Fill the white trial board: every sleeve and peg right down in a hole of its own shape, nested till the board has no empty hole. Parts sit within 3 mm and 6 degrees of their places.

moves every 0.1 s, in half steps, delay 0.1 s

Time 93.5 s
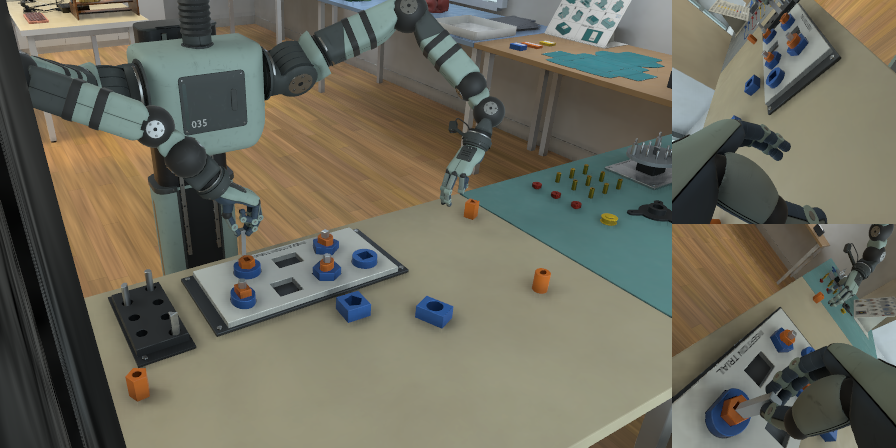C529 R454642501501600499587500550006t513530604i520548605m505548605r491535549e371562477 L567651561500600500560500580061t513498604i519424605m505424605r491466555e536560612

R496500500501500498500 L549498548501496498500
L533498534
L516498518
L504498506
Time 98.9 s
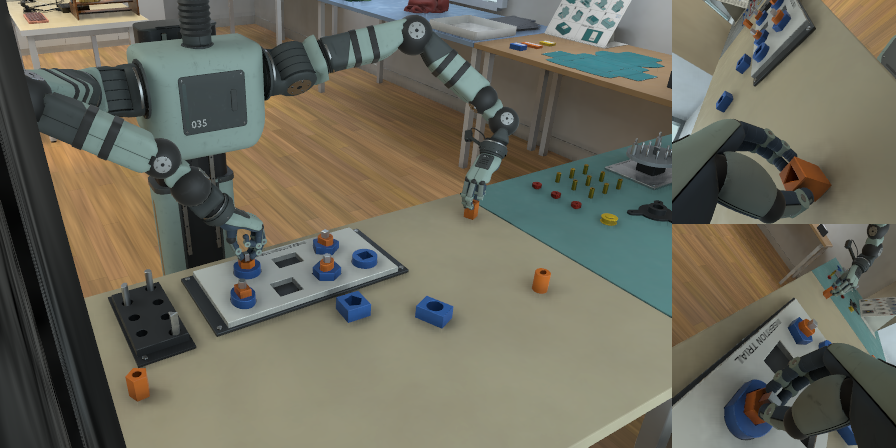C529 R454656501502600499586499552008t513528604i520549605m505549605r491534550e375570474 L579661572500600500557500582026t512479604i520441606m505440605r492466556e540573613

R497494501t500495500i500505500m500505500 Lt501486496i499507498m500507497r500500498
R498488499t500492500i500509500m500509500r500500503 L496494500t503477492i499511497m499511496
R496478498r500500504 L496480500t503476491i499512496m499512495r500500497
R493470492r500500504 L495462498500506500500i499512496m499511496
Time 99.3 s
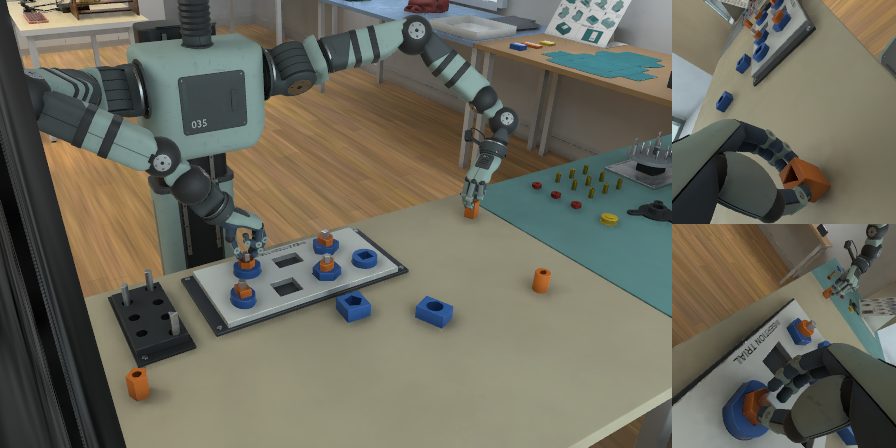C529 R454654501502600499586499552017t513524604i520554605m505554605r491534550e375569475 L579661572500600500557500582020t513477604i520444605m505444605r492466554e540572613

R481474469r500500503 L481446485498524499500t502478492r500500498
R469482442500502500500 L462442468500544500500t502480494i498510497m500509497r500500498
R457492419500504500500 L441454447500558500500t502483495i498509498m500508497r500500498
R451496408500506500500e452510505 L425472433500564500500t501485496i499508498m500507498r500500498
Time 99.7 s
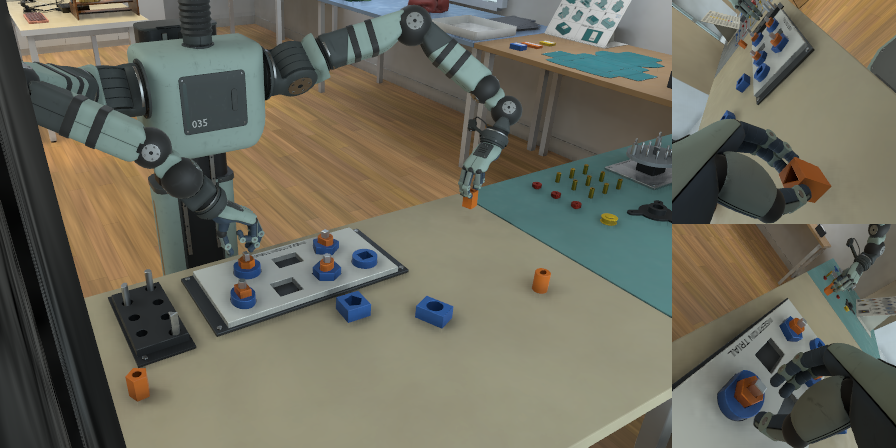C529 R451649495502600499586499551026t513520604i520559605m505558605r491534555e369567476 L576652569500600500570500571020t512476604i520444605m505444605r492466552e539565610

R451498404500506500500 L416486429500566500500t501487496i499507498m500506498r500500498
R451498404 L415492427500566500500t501489497i500506498m500505498r500500498
R452498406499504502500 L416496427500566500500t501490498r500499498
R452500406499506502500 L416498427500568500500t501491498i499505499m500505499
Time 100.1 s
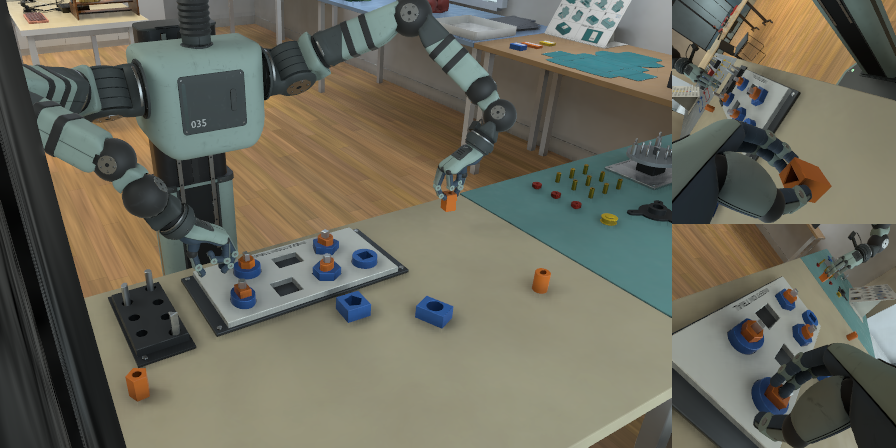C529 R441649475502600499588498548026t513520604i520559605m505558605r491534555e360568477 L559648555500600500595500532020t512477604i520444605m505444605r492466549e536558593

R454500411499506502500 L416496427500566500500t501489497i499505499
R457498419500504500500 L415496426500566500500r500499499
R466498439500504500500 L415496426500566500500
R477500459 L416498427500566500500t501490498
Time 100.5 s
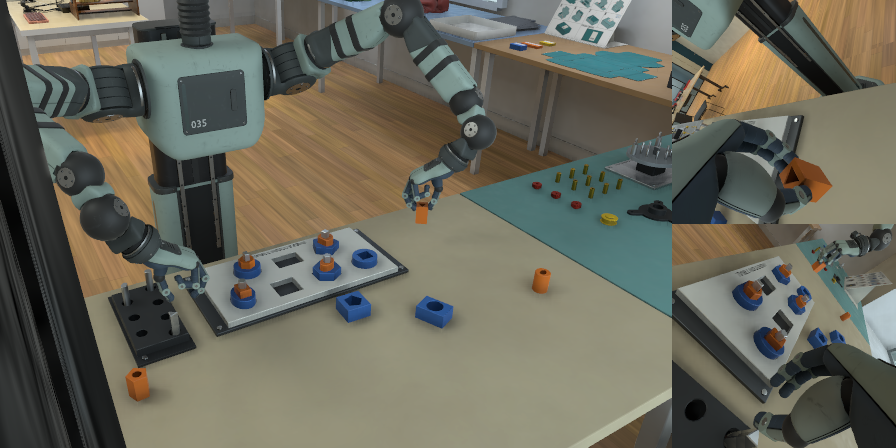C529 R431649456501600499589499545026t513520604i520559605m505558605r491534555e358568478 L542648539500600500599500483021t512477604i520444605m506444605r492465548e528554571

R489498480 L417498426500566500500t501491498r500499500
R496498494 L418498428499566502500m499504498
L425500433499562502500i500505499
L433502439498556499500t501491498i500504499
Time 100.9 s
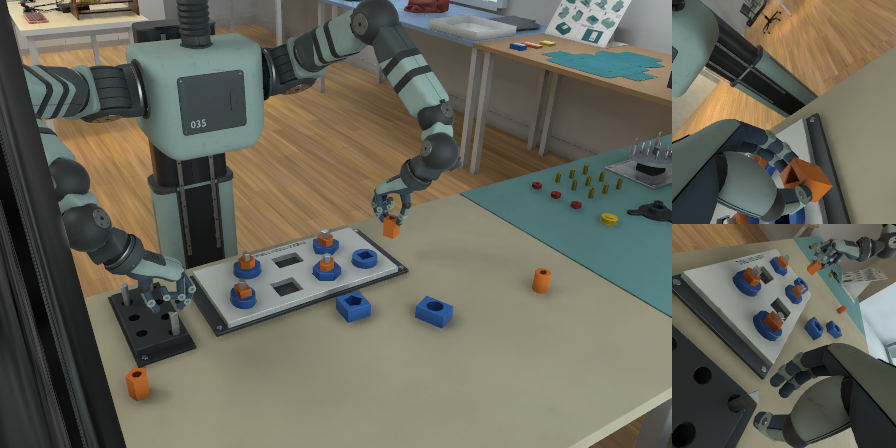C529 R428649450501600500590499544026t513520604i520559605m505558605r491534555e359569477 L524648523500600501579501439021t512477604i520444605m505444605r492464547e513554551

L446508454498544499500i499505499m500504499
L463512470500532500500
L482510487500516500500t501490498
hold
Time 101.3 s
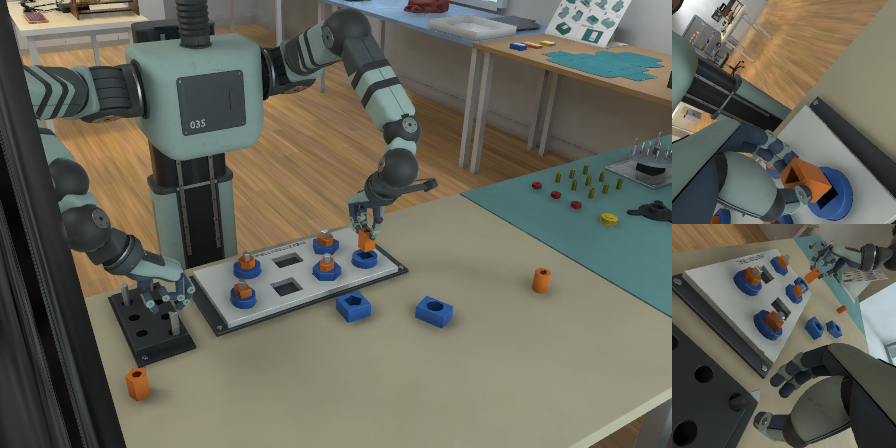C529 R428649450501600499590499544026t513520604i520559605m505558605r491534555e359569477 L512650513500600501554501416021t512477604i520444605m505444605r492464547e501558541

Lt500491498
R500498504 L503498503500500500500
L501498503t500492498i500504499
Lt501493498m500503499
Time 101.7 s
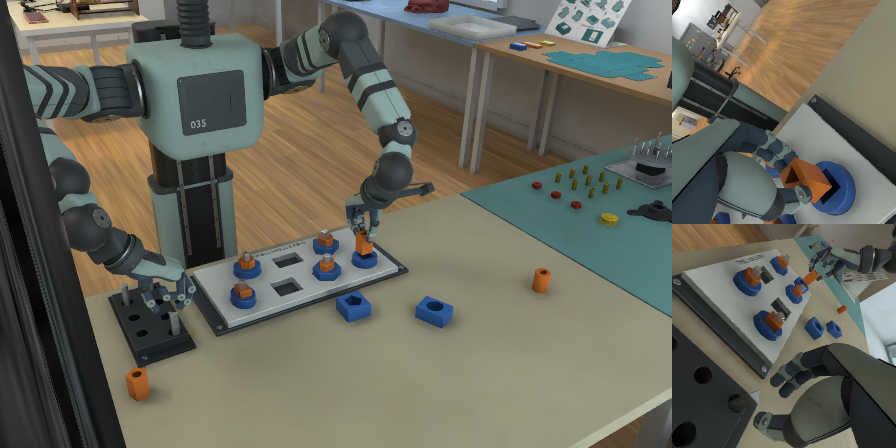C529 R428649450501600499590499544026t513520604i520559605m505558605r491534555e359569477 L511651512500600501552500415021t512477604i519444605m505443605r492464547e500558540

hold
Lt501493498
L502500505t500492498
R503498503 L504500506t501490498i499505499m500504499
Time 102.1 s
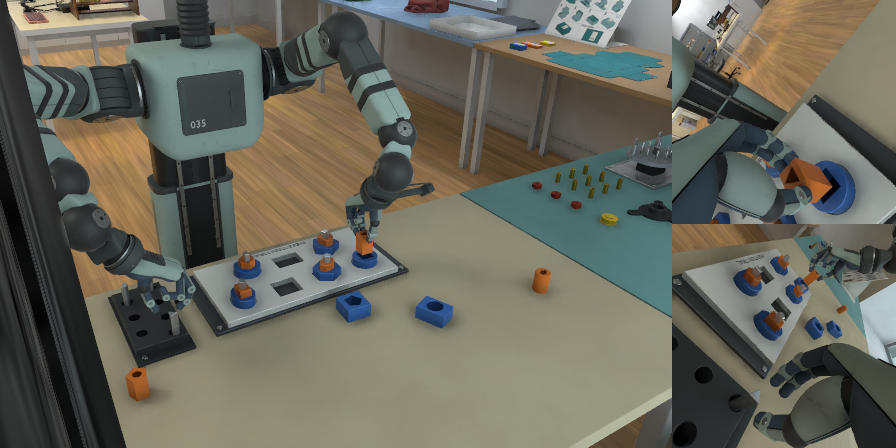C529 R428649450501600499590499544026t513520604i520559605m505558605r491534555e359569477 L511651512500600501552501415021t512478604i520444605m505443605r492464547e500558540

L504500506t501490497m500505498
R503498503
hold
Lt501490498
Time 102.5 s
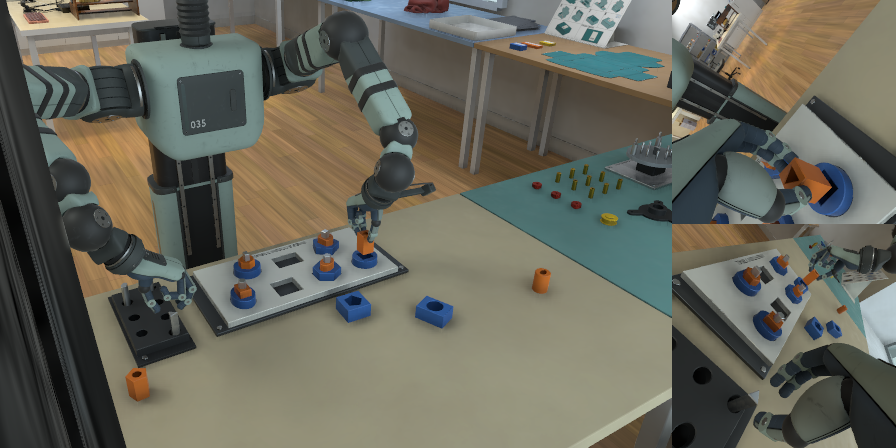C529 R428649450501600499590499544026t513520604i520559605m505558605r491534555e359569477 L512651513500600501552501415021t512477604i519444605m505444605r492464547e500558540

R499502506 L501500503t501488497i500506498m500505498
R500512511497506501500 L502504501501498498500
R501520513497508501500 L502508501i499507498m500506498
R501524513500508500500 L499508502503498499500t501487497
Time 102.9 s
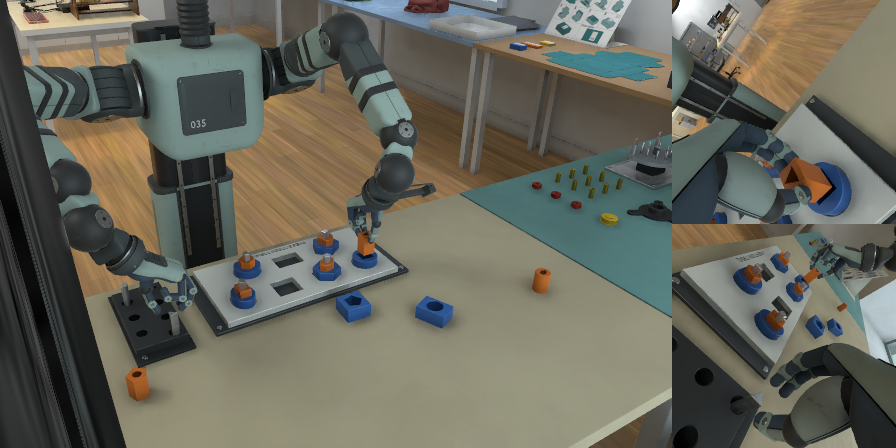C529 R428651451501600498591500542026t513520604i520559605m505558605r491534555e358569477 L512652513501600501553501415020t512477604i520444605m506444605r492464547e500559540

R502524510 L499506502
R501518507500502500500 L501506503500500500500
R500512504 L501508503
L500512504t501489497i500506499
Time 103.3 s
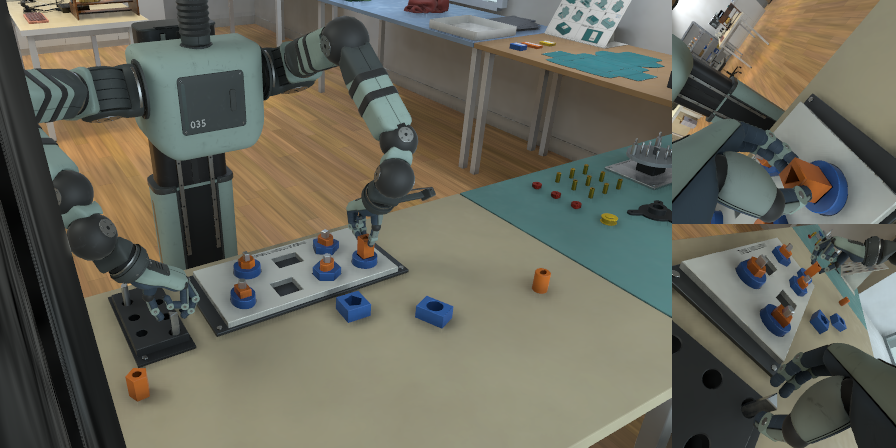C529 R429655452501600499592500539026t513520604i520559605m505558605r491534555e358571477 L512653512501600502553501415020t512477604i519444605m506444605r492464547e500560539

L500516504m499505499
L501518503t501490498
L501516503t501491498i499505499m499505499
L501516503t501492498i499504499m500504499
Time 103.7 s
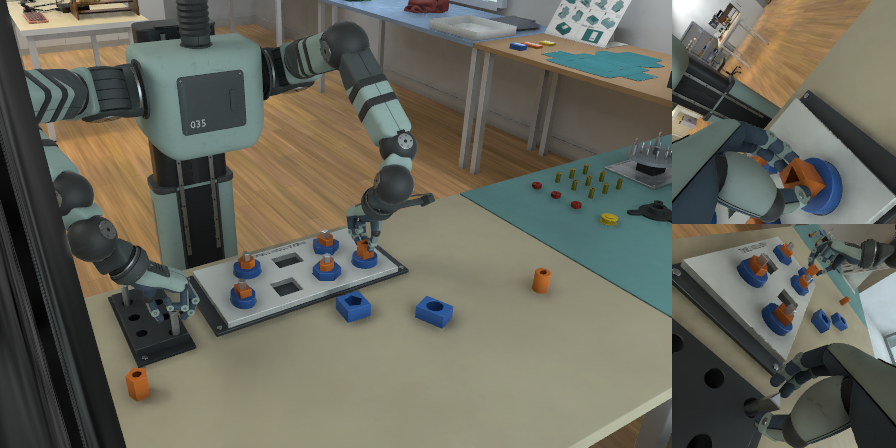C529 R428656452501600499592500539026t513520604i520559605m505558605r491534555e358572477 L512657512501600502553501415021t512477604i520444606m505444605r492464547e500562538

L501516503t501494499m500503499
L501512503t501495499i500503499m500502499r500501501
L501508503
L501504503r500501502
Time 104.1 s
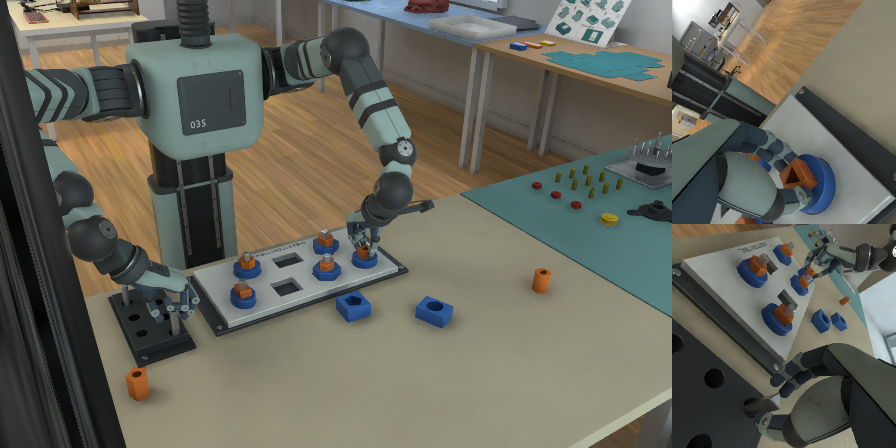C529 R428656452501600499592500539026t513520604i520559605m505558605r491534555e358572477 L512660512501600502553501415021t512478605i520444606m505443605r492464548e501565537

Lm500503499
Lt501492498i499504499m500504499
Lt501491498i499505499r500500499
Rt500503500i500498500m500498500 Lt501494499i500503499m500503499
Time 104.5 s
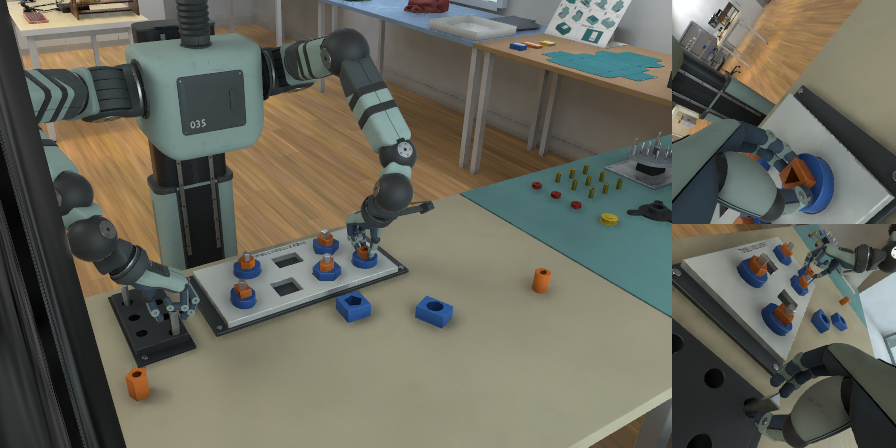C529 R428656452501600499592500539026t513520604i520559605m505558605r491534555e358572477 L512660512501600502553501415021t512477604i520444605m505443605r492465549e501565537

Rt500505500i500496500m500495500 Lt500499500i500501500m500501500r500499500
Ri500496500 L501498503t500501500i500499500m500499500r500500501
Rt500504500i500496500m501495500 Lt500501500
Rt500504500i500496500m501495500 Lt500501500i500499500m500499500
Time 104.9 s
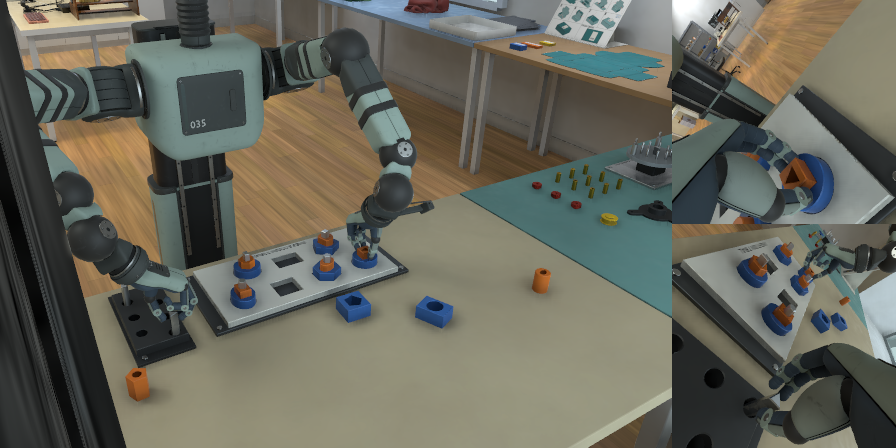C529 R428656452501600499592500539017t513524604i520555605m505554605r491534555e358572477 L512660512501600502553501415023t512479605i520443606m505442606r492465549e501565537

Rt499504500i500496500m500495500 Lt500501500i500499500m500499500
Rt499504500i500496500m500495500 L498496504t500504500i500496500m500496500
Rt500504500i500496500 L498492504t500505500i500495500m500495500r500501502
Rt500502500i500499500 L498486504r500501504
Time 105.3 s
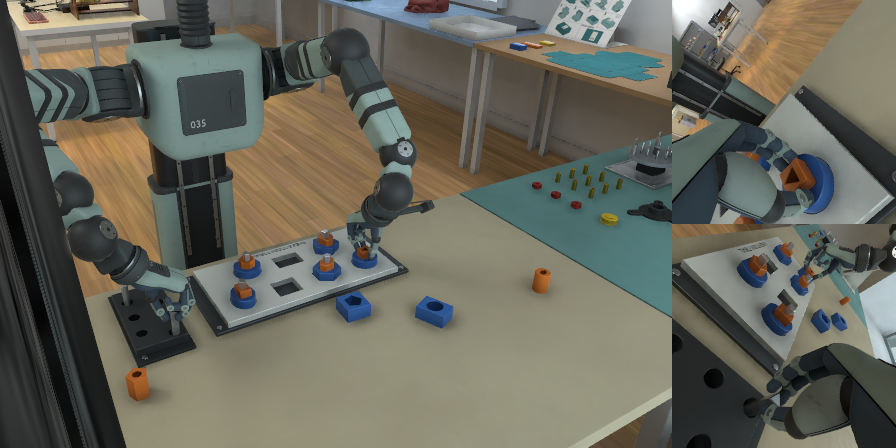C529 R429656452501600499592500539007t512529604i520550605m505548605r491534555e358572477 L512660512501600502553501415029t512481605i520440606m505439606r492465549e501565537

Rt500499500 L501472503500494500500m500499500r500501504
Rt500501500i499500500 L503460503500484500500t501501500r500500504
R501496503t501505499i499497500m500498499 L507452503500462500500
R501490503t501508498i499496499m499497498r500500497 L512452503499444502500
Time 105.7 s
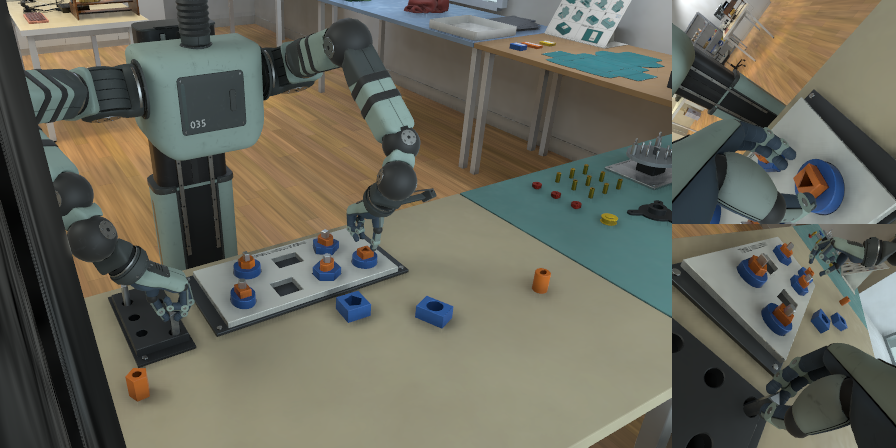C529 R428656452501600499592500539006t513530605i520549605m506547605r491534555e358572477 L512653512501600502560501420034t512484605i520437606m505437606r492466554e502561540

R501478503 L521454503499434502500
R504462506500502500500t500506498i500496499m500496499 L530460502500432500500
R510442511500510500500r500500498 L537466501500434500500
R524428520500518500500r500500498 L543472502498434499500
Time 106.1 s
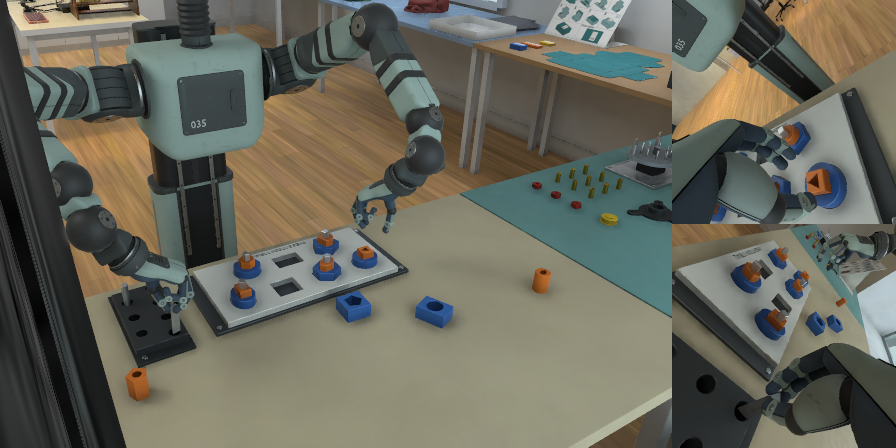C529 R429650453501600499592500538002t513532604i520548605m505545605r491534552e357570478 L517644512500600502590501456034t513484605i520437606m505437606r492466555e514556551

R547436537500524500500r500500498 L547480503498434499500
R569454551499526502500t500504499i499498499m500498499r500501498 L548486506497434501500
R582476561499526502500t500503499m500499499e536490492 L551490510499434502500
R588488564500526500500t500502499i499499499r500501500 L552494510500432500500
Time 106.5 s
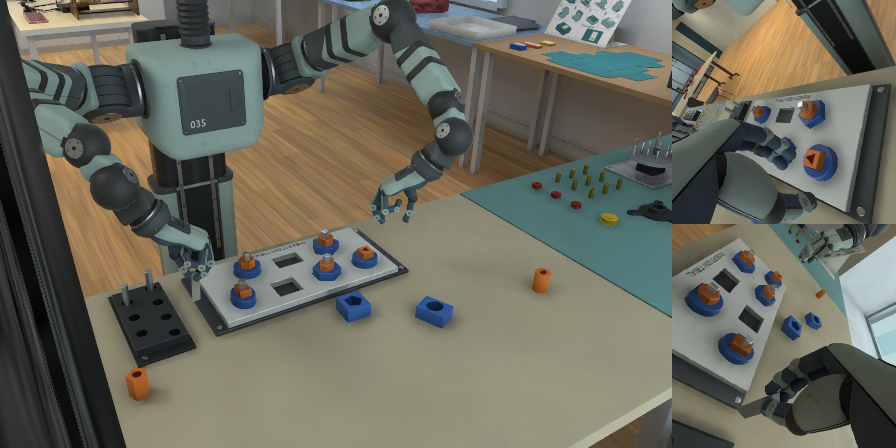C529 R440639460500600499598500522002t513532604i520548605m506545605r491535550e356564480 L527640512499600501600501503034t513484605i520437606m505437606r492466555e525555564

R585498565501526498500r500500501 L550498511500432500500
R583498564501526498500t500504499i500498499r500500502 L545498516498434499500
R582500566500526500500t500506498i500497499m499498499r500500501 L546498521498434499500e521500564
R584498566500526500500r500500499 L545498522500434500500e519500565
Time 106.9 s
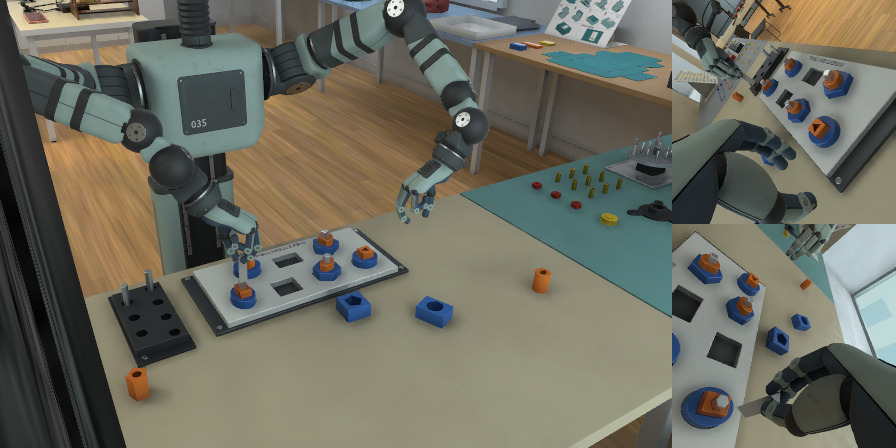C529 R459638473500600499600500503002t513532604i520548605m506545605r491535551e368562478 L538640514499600500587501550034t513484605i520437606m505437606r492466555e531555577

R587498565498526499500i499496499 L543500526500434500500e513498563
R586500563499528497500r500501498 L542500528501434498500e508494561
R584500562501528498500 L539500531501434498500
R581498563501526498500 L535498533500434500500
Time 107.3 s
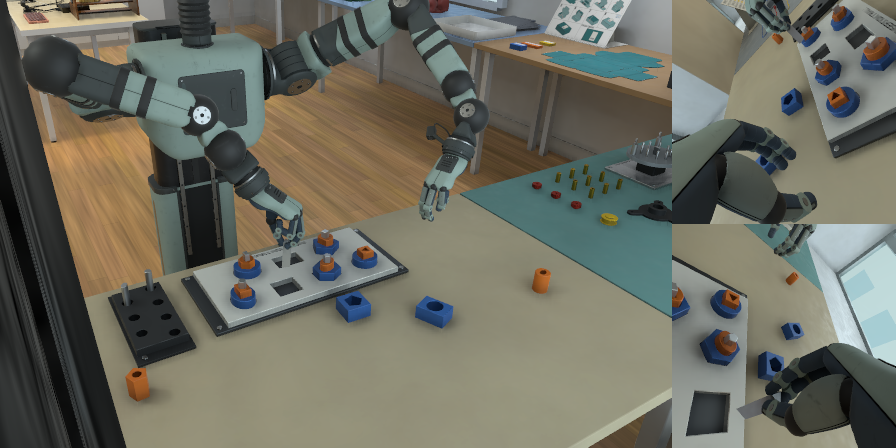C529 R477638487500600499599499483001t513533604i520547605m505545604r491536549e388559479 L548640520499600500553500585034t513484605i520437606m505437606r492466555e534554592

R581498563500526500500e610500543 L532498536500434500500
R583498564500528500500e609506551 L530498540501434498500
R583500564498528499500 L528498541501434498500
R580500560498526499500 L526498540501434498500
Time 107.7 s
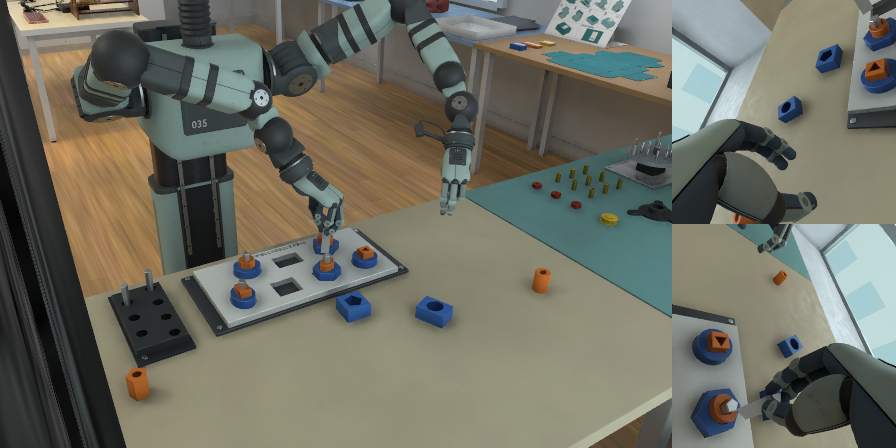C529 R496638500500600500594500465001t513532604i520547605m505545604r491536549e411558488 L555640528499600500507500600034t513484605i520437606m505437606r492466555e534553605

R574506555499524497500 L521498540500438500500
R564510548501520498500 L517498536502446501500
R544516535500516500500 L512498527502460501500
R524518520500512500500 L507498519501472498500
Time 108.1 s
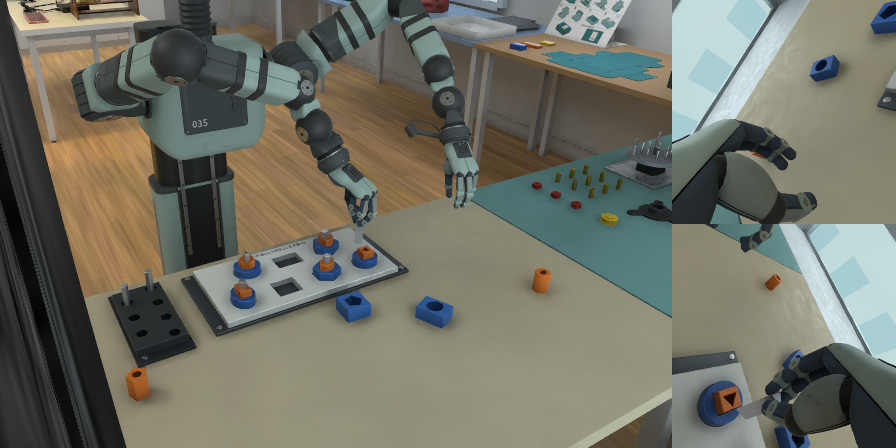C529 R511640511500600500587500450001t513532604i520547605m505545604r491536549e430560502 L561640535499600500465500594034t513484605i520437606m505437606r492466555e531551613

R507512508 L500498509501486498500
hold
R497498501499500497500
R497498501
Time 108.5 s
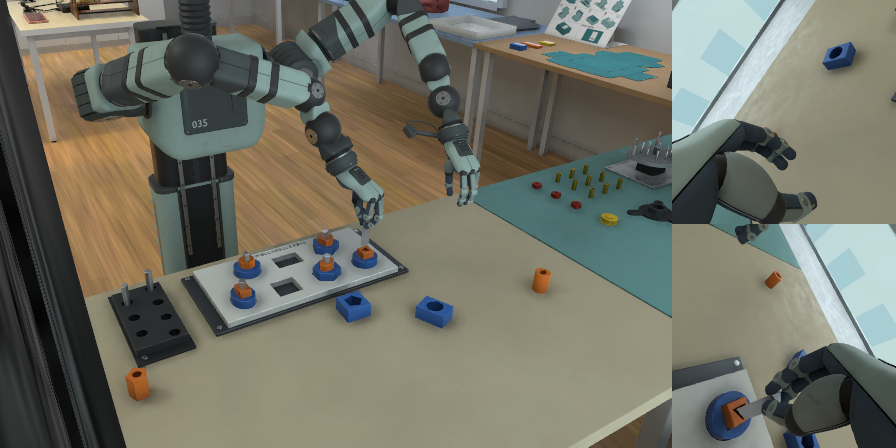C529 R513642512500600500585500447001t513532604i520547605m505545604r491536549e435563506 L561640537500600500457500590034t513484605i520437606m505437606r492466555e530550614

hold
hold
hold
R494498499 L496498500
R495498498t499505499 L494498499
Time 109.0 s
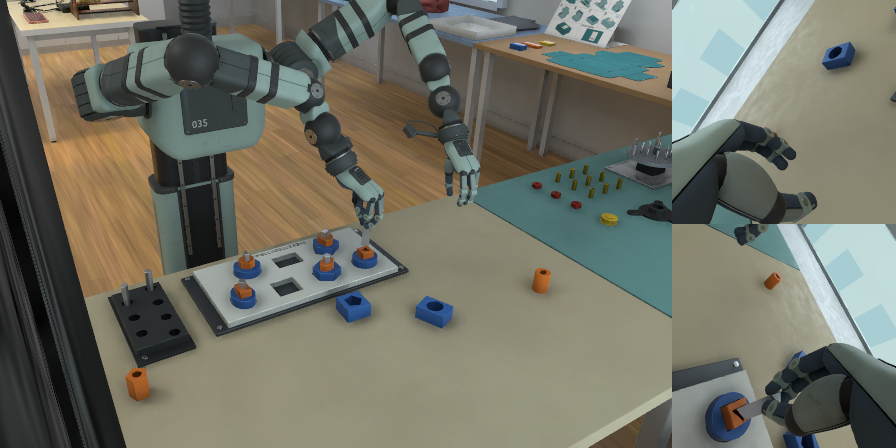C529 R513642512501600499585499447001t513532604i520547605m505545604r491536549e435563506 L561640537500600500457500590034t513484605i520437606m505437606r492466555e530550614

R495498498
hold
hold
hold
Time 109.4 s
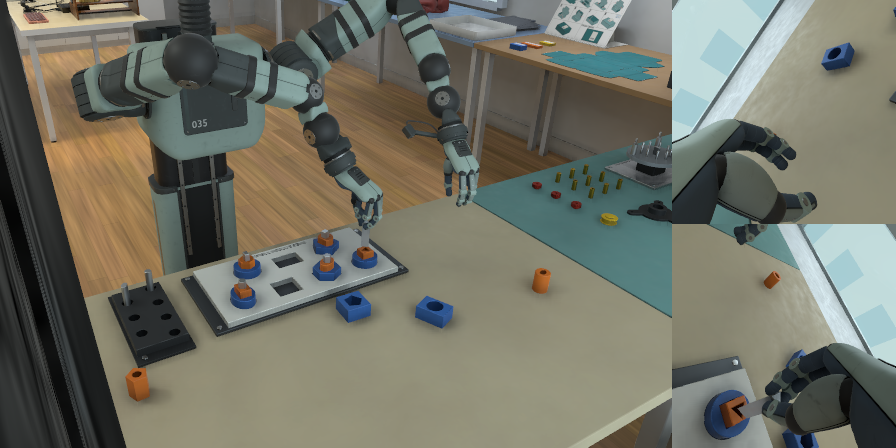C529 R513642512501600499585499447001t512532604i520547605m505545604r491536549e434563506 L561640537500600500457500590034t513484605i520437606m505437606r492466555e530550614

Rm501498500r500499501
hold
hold
Rr500499501
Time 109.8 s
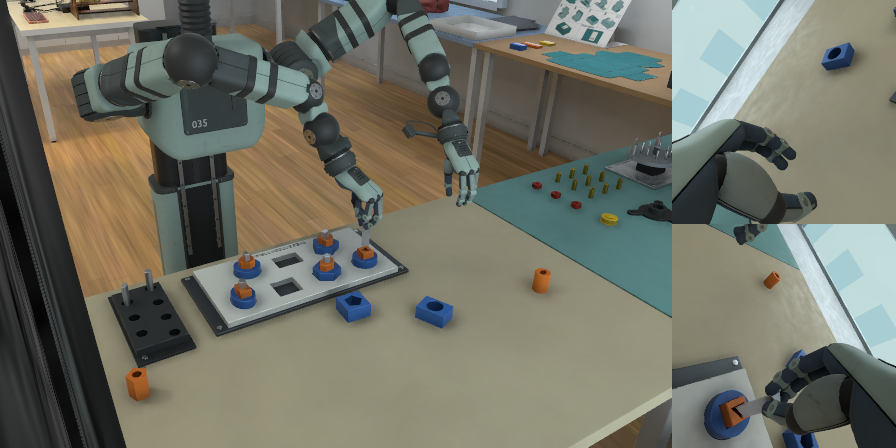C529 R513642512501600499585499447001t512532604i520547605m506545605r491535549e434563506 L561640537500600500457500590034t513484605i520437606m505437606r492466555e530550614

hold
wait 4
R497502503492496499500
R496506505488494497500
R498506505490496498500
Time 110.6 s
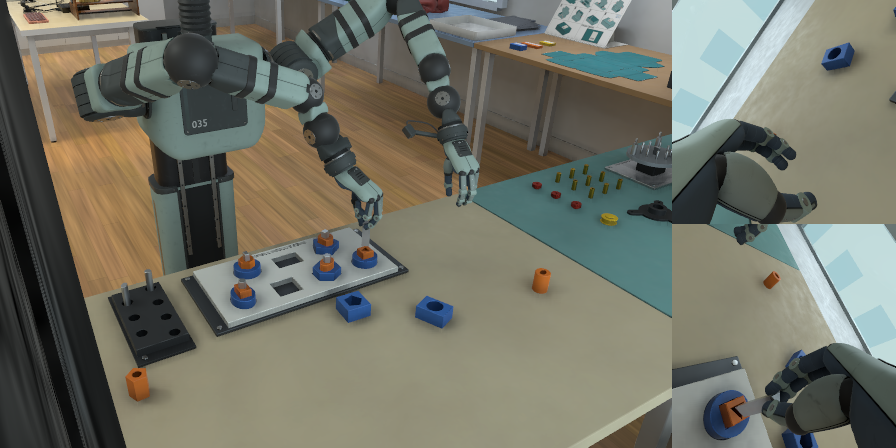C529 R513643512501600497585498447001t512532604i520547605m506545605r491534550e434562506 L561640537500600500457500590034t513484605i520437606m505437606r492466555e530550614

R497504501
R498504499
R496504498
R497506501
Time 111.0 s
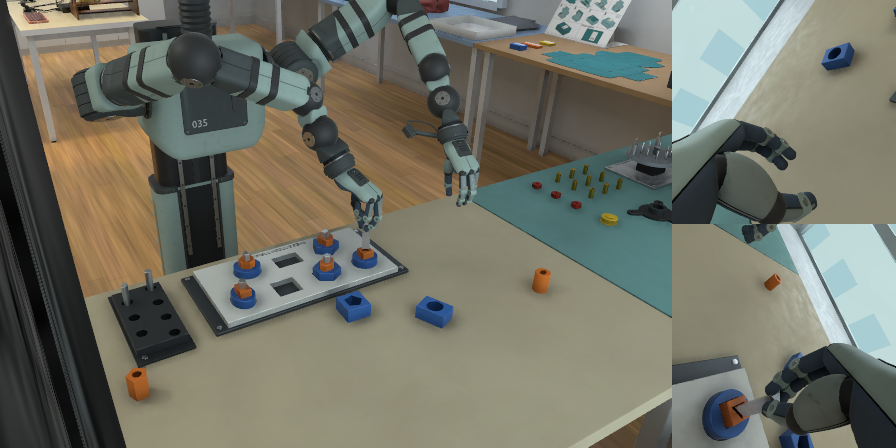C529 R513644512502600493586495449001t512532604i520547605m506545605r491534550e435563507 L561640537500600500457500590034t513484605i520437606m505437606r492466555e530550614

R497506503
R497508503
R497506501
R497504501
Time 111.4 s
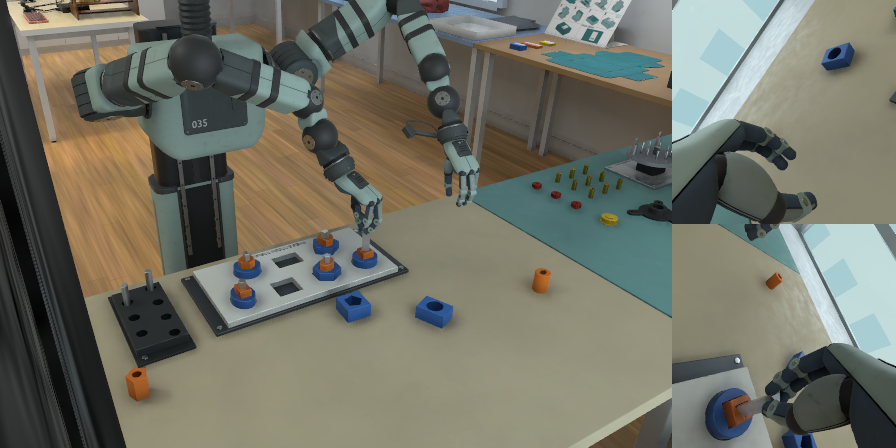C529 R513646512502600493586495449001t512532604i520547605m506545605r491534550e436564508 L561640537500600500457500590034t513484605i520437606m505437606r492466555e530550614

hold
R496498500
hold
R497498501
R497508501
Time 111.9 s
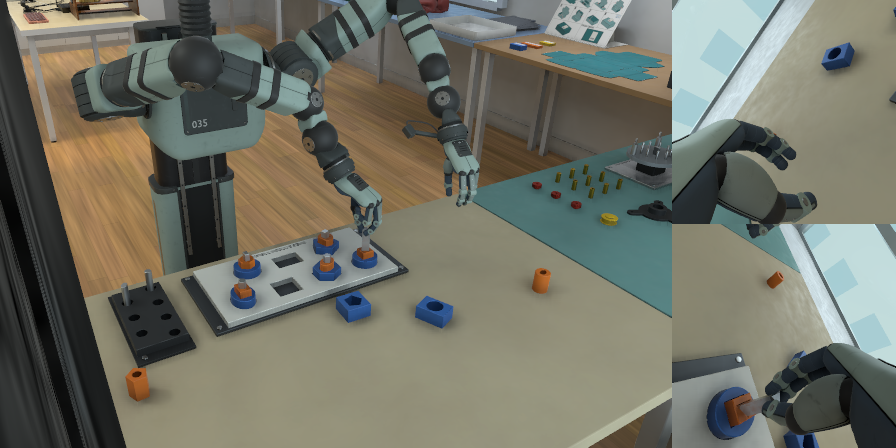C529 R513646512502600493586495449001t512532604i520547605m506545605r491534550e436564507 L561640537500600500457500590034t513484605i520437606m505437606r492466555e530550614

R497518501
R496524500
R496524500e505524494
R497524501e504528491
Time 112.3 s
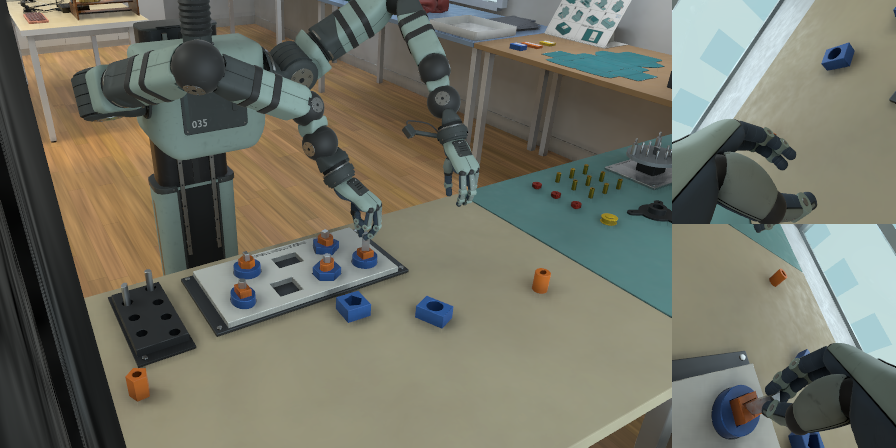C529 R513650512502600493586495449001t512532604i520547605m506545605r491534550e437566507 L561640537500600500457500590034t513484605i520437606m505437606r492466555e530550614

R497522501e504528491
R497516501e503524493
R497510501e502520495
hold
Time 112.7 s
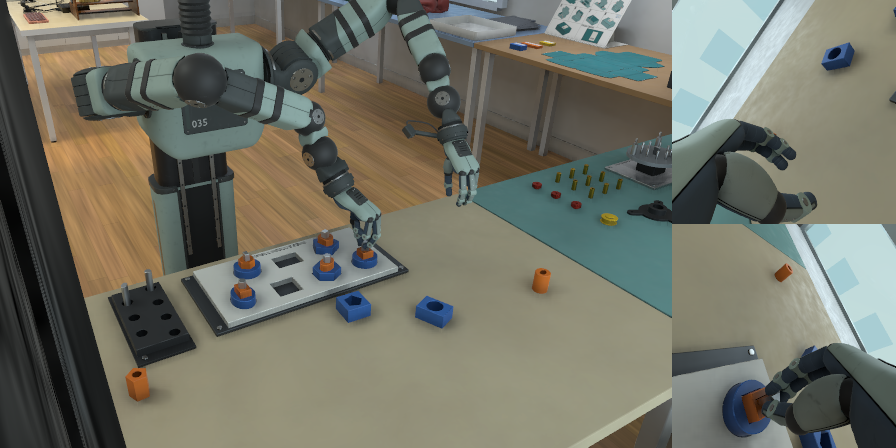C529 R513654512502600493586495449001t512532604i520547605m506545605r491534550e437571505 L561640537500600500457500590034t513484605i520437606m505437606r492466555e531550613

hold
hold
R497490501
R497484501
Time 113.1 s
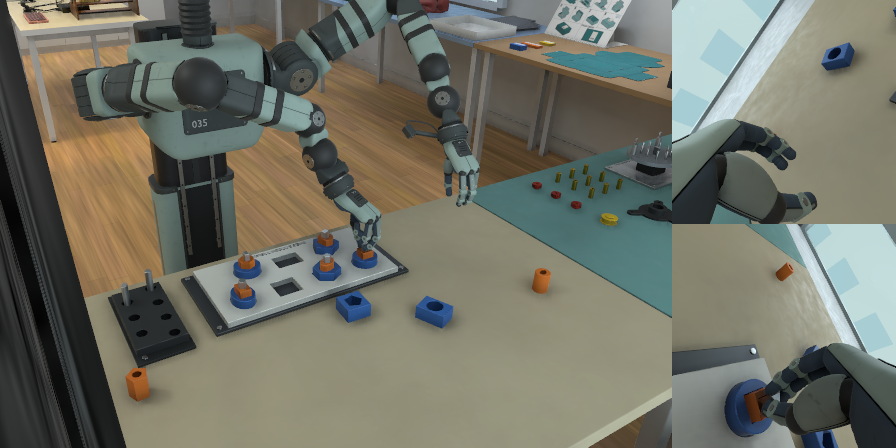C529 R513655512502600493586495449001t512532604i520547605m506545605r491534550e437572505 L561640537500600500457500590034t513484605i520437606m505437606r492466555e530550614

R497480501
R496480500
R496478500
R498478499
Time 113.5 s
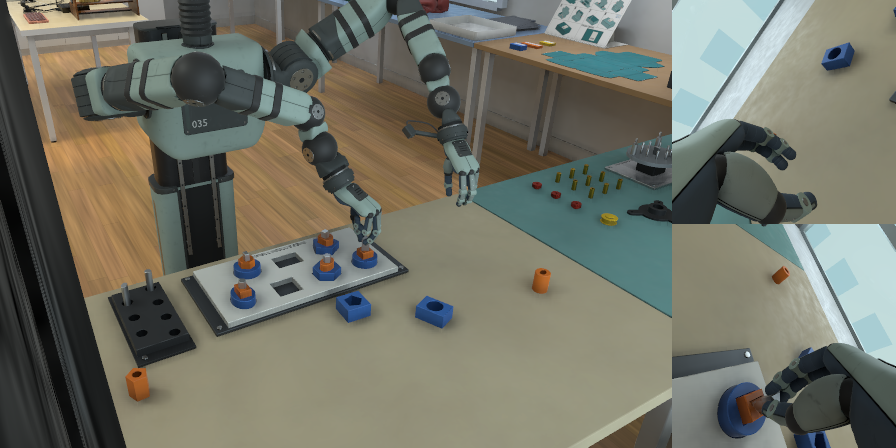C529 R513651512502600493586495449001t512532604i520547605m506545605r491534550e437570505 L561640537500600500457500590034t513484605i520437606m505437606r492466555e530550614

R497480501
R497480501500498500500
R497486501507486503500
R498492499513474506500
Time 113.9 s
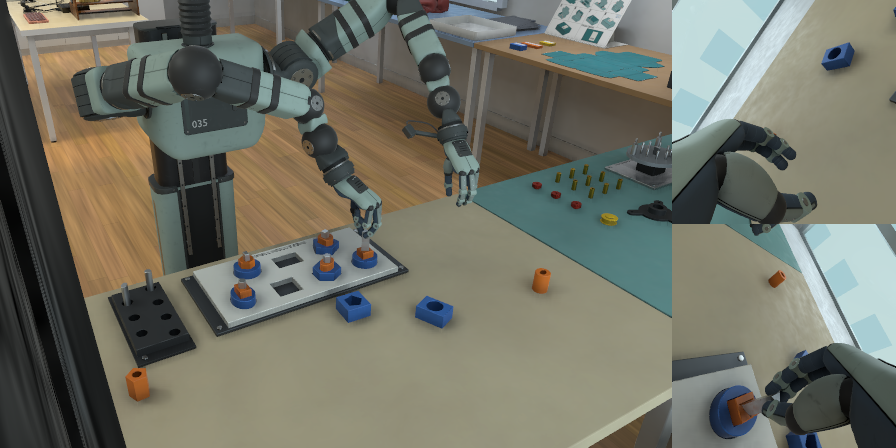C529 R513647512502600493587495450001t512532604i520547605m506545605r491534550e436567505 L561640537500600500457500590034t513484605i520437606m505437606r492466555e530550614

R497496497516468509500
R496496498517466510500
R497494501516466509500
R497494501516466509500
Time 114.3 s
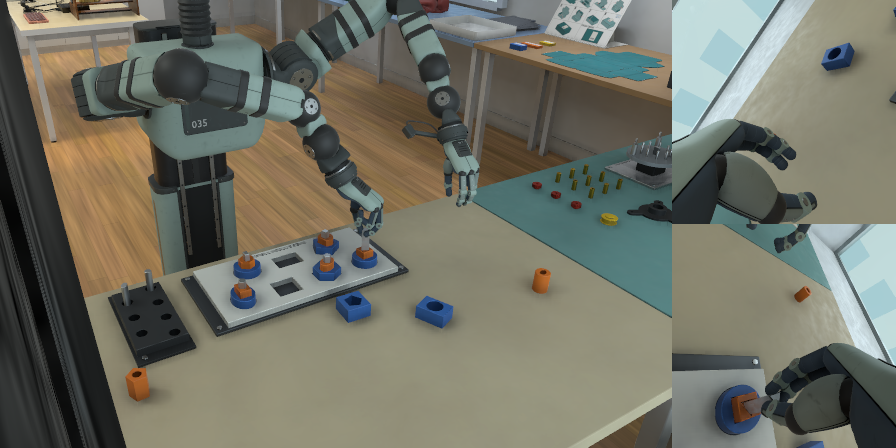C529 R512647512495600505596506472002t513532604i520547605m506545605r491534550e431567499 L561640537500600500457500590034t513484605i520437606m505437606r492466555e530550613

R497494501516466509500
R498496499517468510500
R498496499517468510500
R497496501517468510500r500499500
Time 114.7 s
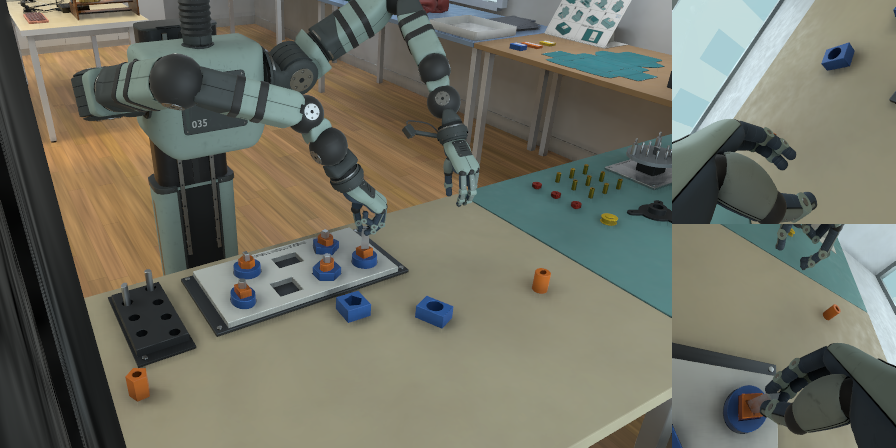C529 R512646512486598514599515496002t514531605i520548605m506545605r491534550e430569497 L561640537500600500457500590034t513484605i520437606m505437606r492466555e530550614

R497496501516466509500
R497496501516468509500t497506498m500499500
R497496503511480505500t497505498i499497499r500499501
Rm500501500
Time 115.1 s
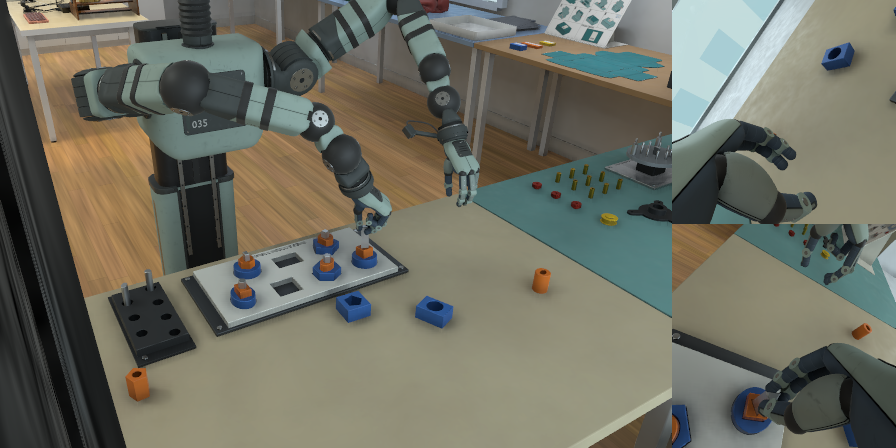C529 R512646512476595520596520521003t515531605i520548605m505544605r491533550e433572499 L561640537500600500457500590034t513484605i520437606m505437606r492466555e530550614

hold
hold
hold
hold
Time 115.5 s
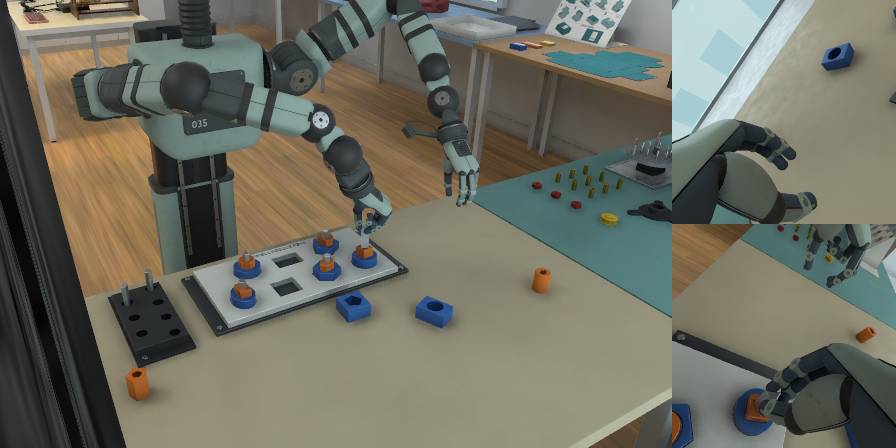C529 R512645512476595520596520522003t515531605i520549606m505544604r491532551e433573500 L561640537500600500457500590034t513484605i520437606m505437606r492466555e530550614

hold
R496502498504504502500
R498504495506510505500
R499506493508512506500
